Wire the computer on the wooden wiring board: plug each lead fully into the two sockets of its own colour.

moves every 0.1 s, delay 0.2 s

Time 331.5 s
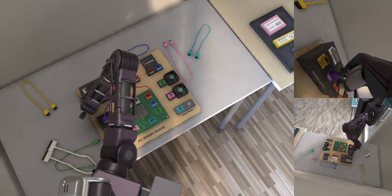C567 R464869414545585528448499586002t513528604i513548605m506537563r492534555l482533550e492776399

Re497501500
R501505501i499510502
R501506501e494501500
hold
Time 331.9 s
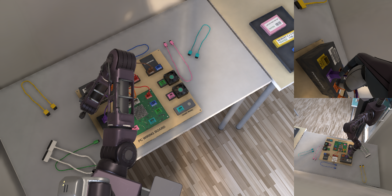C567 R464869414545585528448499586002t513528604i513548605m506537563r492534555l482533550e490775399

Ri498511503
Ri498511503
R502506501
Ri498512502
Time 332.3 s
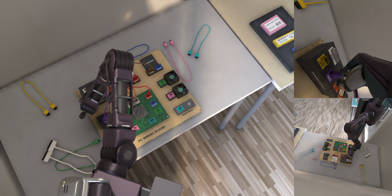C567 R464869414545585528448499586002t513528604i513549605m506537563r492534555l482533550e488774399

R502506501t500495500i498518501
R500503501500500500500t500491500i498524500
R498499499i499525500
R492491496i499523499e488488497
R484482492e473477493
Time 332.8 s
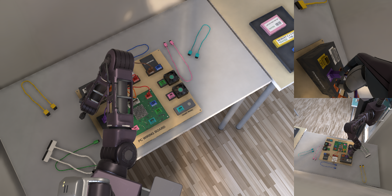C567 R464869414545585528448499586008t513524604i513553605m506537563r492534555l482533550e489774399

R475477484i500499500e458470488
R469477480i501488500e450469482
R473482482i501486500e460477483
R480489487
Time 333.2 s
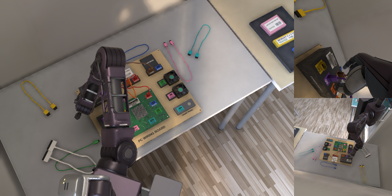C567 R456862410545585528448499586023t513519604i512572605m506537563r492534555l482533550e473763394

R490495493i500496500
hold
hold
R500499499i500499500
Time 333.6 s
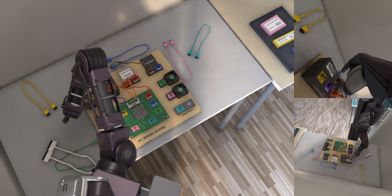C567 R449858405545585528448499586017t513519604i513561605m506537563r492534555l482533550e467760391

R500497499t500495500i500504500
R500488499499500502500
R499479498496499505500
R497481493491496512500e541482501
